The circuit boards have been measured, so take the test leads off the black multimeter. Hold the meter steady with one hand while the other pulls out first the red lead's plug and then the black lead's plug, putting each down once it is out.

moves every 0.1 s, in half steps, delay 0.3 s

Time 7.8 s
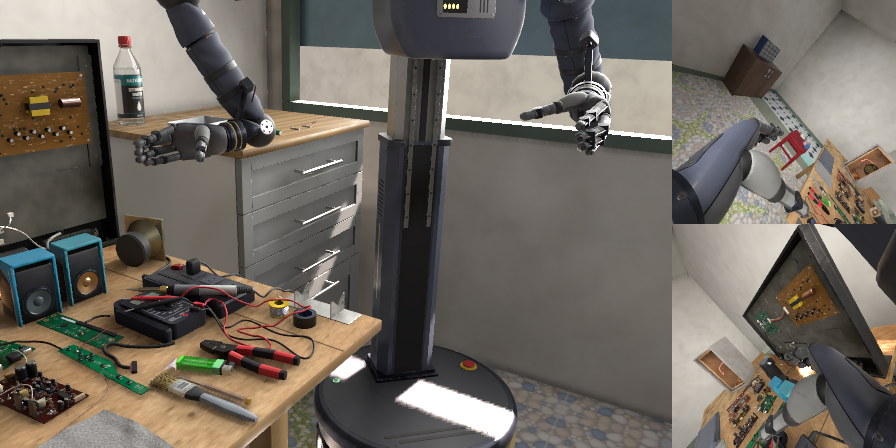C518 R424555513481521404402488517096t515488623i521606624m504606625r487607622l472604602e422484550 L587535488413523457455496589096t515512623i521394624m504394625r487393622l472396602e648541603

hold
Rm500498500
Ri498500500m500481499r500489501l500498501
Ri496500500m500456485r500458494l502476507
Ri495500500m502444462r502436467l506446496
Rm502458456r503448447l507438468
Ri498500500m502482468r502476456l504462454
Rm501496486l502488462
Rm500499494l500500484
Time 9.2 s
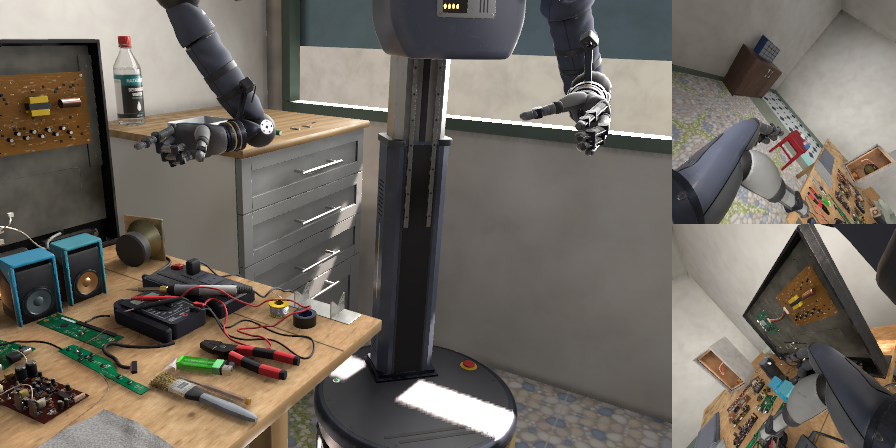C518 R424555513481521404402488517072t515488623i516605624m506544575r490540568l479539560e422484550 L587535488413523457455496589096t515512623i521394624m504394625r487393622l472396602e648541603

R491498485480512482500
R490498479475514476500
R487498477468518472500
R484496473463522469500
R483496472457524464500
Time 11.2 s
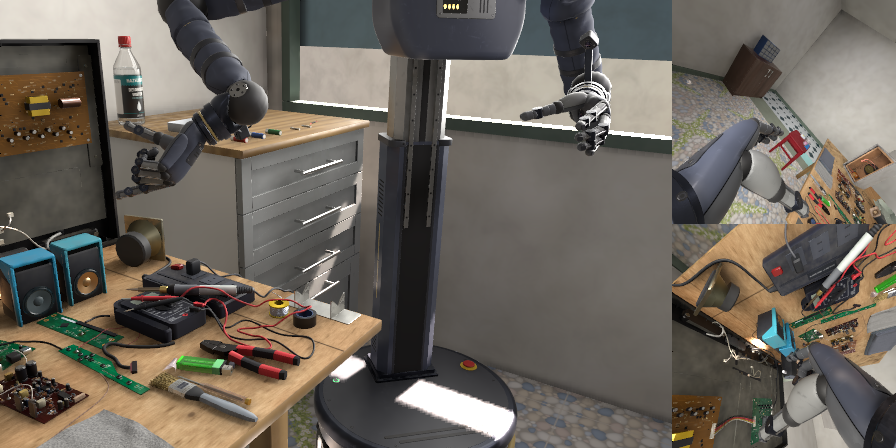C518 R414555487402510515499581442072t515488623i516605624m506544575r490540566l479539559e424492550 L587535488413523457455496589096t515512623i521394624m504394625r487393622l472396602e648541603

R538476442433554446500e502506501
R538470442438552449500e503508499
R537464443444548451500e503508499
R535460447450546453500e503512502
R532456452456542454500e503512502
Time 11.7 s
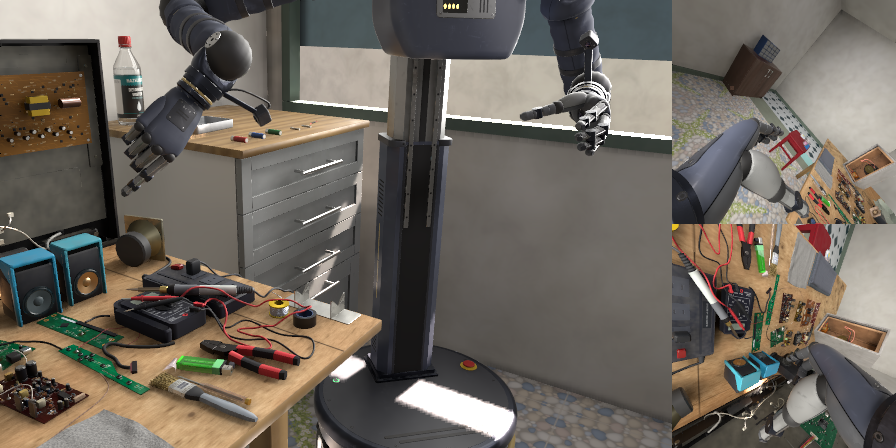C518 R425552472436570532487531406072t515488623i516605624m506544575r490540566l479539559e425495550 L587535488413523457455496589096t515512623i521394624m504394625r487393622l472396602e648541603

R529456457461538458500e502506501
R524458463465532462500e502504501
R518462469470528469500e502504501
R515466474477522473500e502504501
R512472479483516479500e501502498
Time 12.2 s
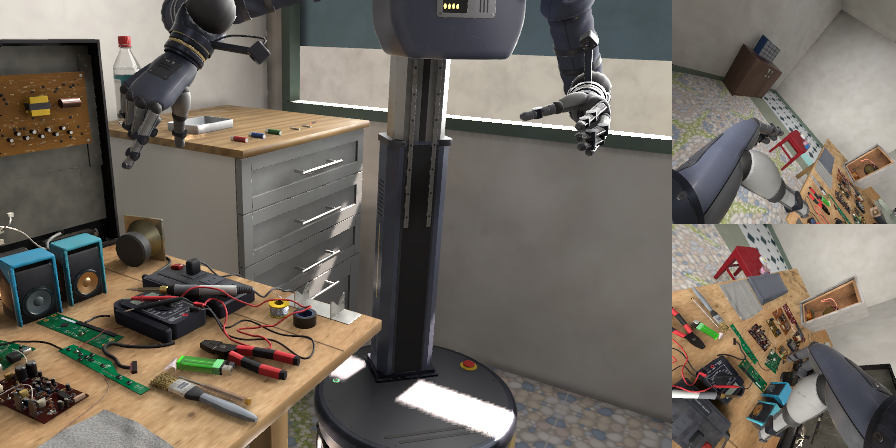C518 R435542459481597514458504409072t515488623i516605624m506544575r490540566l479539559e426497550 L587535488413523457455496589096t515512623i521394624m504394625r487393622l472396602e648541603

R509480487488512485500e502506501
R504488493494506491500e502504501
R502494497498502496500
hold
hold
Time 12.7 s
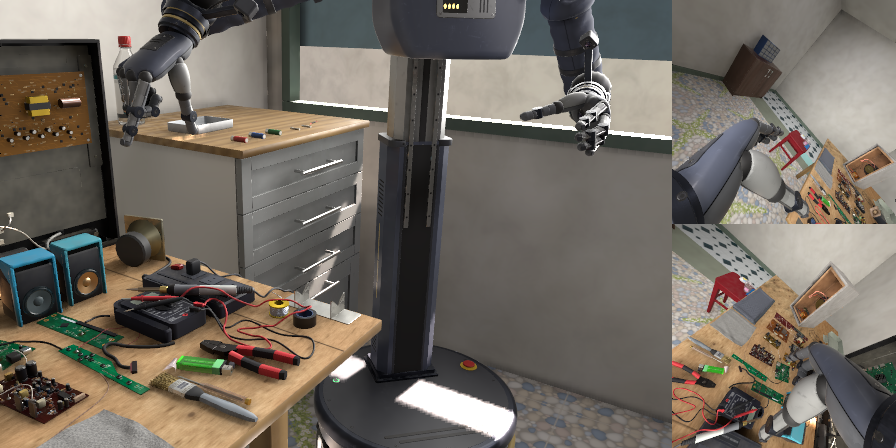C518 R439536453500600500446500416072t515488623i516605624m506544575r490540566l479539559e426498550 L587535488413523457455496589096t515512623i521394624m504394625r487393622l472396602e648541603

hold
R500502500 L500502500
R500508500e499508502 L500508500e500510500
R500518500e499520502 L500518500e500522500
R500530500e499532502 L500528500e500532500
R500538500e499538502 L500536500e500538500
R500546500e501542503 L500546500e502542501
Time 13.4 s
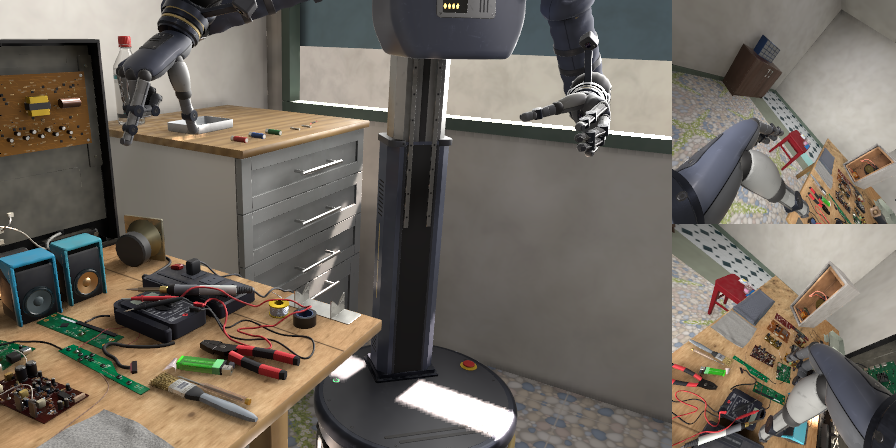C518 R439537453500600500446500416072t515488623i516605624m506544575r490540566l479539559e426500550 L587536488413523457455496589096t515512623i521394624m504394625r487393622l472396602e648543603

R502550501e501546503 L500552500e501542503
R502550501e501544503 L502550501e501540503
R500544500e499542502 L502544501e500540500
R500542500e500542500 L500542500e500542500
R500542500e500542500 L500542500e500542500
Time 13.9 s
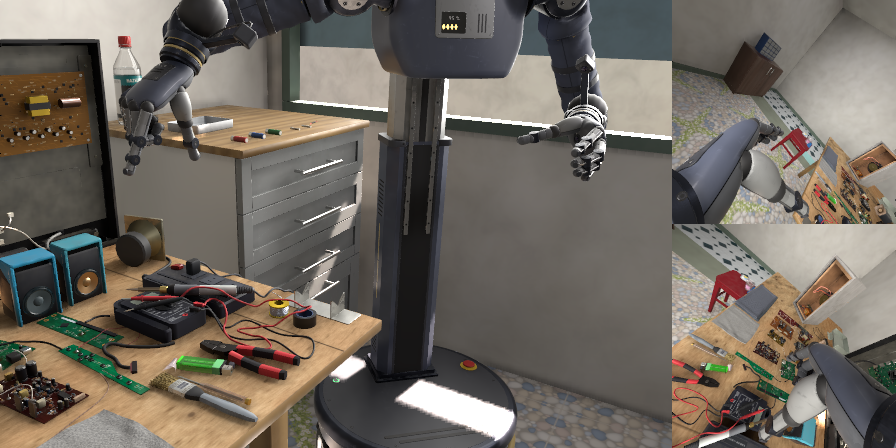C518 R439549453500600500445500416072t515488623i516605624m506544575r490540566l479539559e426511550 L587548488413523457455496589096t515512623i521394624m504394625r487393622l472396602e648553603

R500540500e500542500 L500540500e500542500
R500540500e500542500 L500540500e500542500
R500538500e500540500 L500538500e500542500
R500540500e499540502 L500540500e500542500
R500542500e499542502 L500542500e500542500
